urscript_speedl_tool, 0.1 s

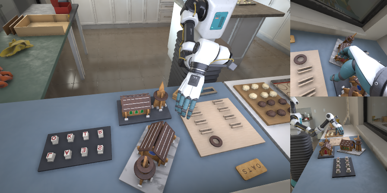R 202 461 413, 7 100 -4, -49 0 -87, 80, tips 15 -1 125, 21 95 126, 4 94 125, -12 95 122, -28 96 107. Base. Camera 624, 3 70 71, 100 -4 0

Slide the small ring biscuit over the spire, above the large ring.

speedl(in_tool([0.205, -0.003, 0.109, 0.01, -0.12, -0.05]), a=5)
rq_move(43)
set_thumb([0.000, 0.000, 0.000])
set_index([0.000, 0.000, 0.000])
set_middle([0.000, 0.000, 0.000])
set_ring([0.000, 0.000, 0.000])
set_little([0.000, 0.000, 0.000])
set_base([0.000, 0.000, 0.00])
